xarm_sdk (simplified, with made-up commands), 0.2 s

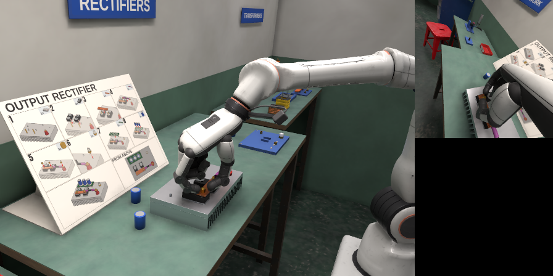R 484 322 70, 1 0 -100, 63 78 0, 5, tips 24 48 155, 25 86 157, 9 62 106, -14 57 93, -30 56 84. Base. Camera 155 950 476, 43 -83 -36, -88 -48 6
arm.set_servo_cartesian([483.9, 321.9, 70.3, 179.9, 0.5, 141.1])
arm.set_gripper_position(30)
arm.move_thumb(24.3, 47.6, 155.0)
arm.move_index(25.3, 85.8, 156.9)
arm.move_middle(9.2, 61.5, 105.6)
arm.move_ring(-14.1, 57.1, 93.4)
arm.move_little(-30.2, 55.6, 84.5)
base.move(0.0, 0.0, 0.0)

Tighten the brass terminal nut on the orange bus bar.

arm.set_servo_cartesian([484.0, 321.5, 70.5, 179.9, 0.5, 143.1])
arm.set_gripper_position(0)
arm.move_thumb(24.3, 52.6, 155.0)
arm.move_index(25.3, 80.8, 156.9)
arm.move_middle(9.1, 61.7, 105.9)
arm.move_ring(-14.2, 57.4, 92.8)
arm.move_little(-29.8, 55.6, 84.5)
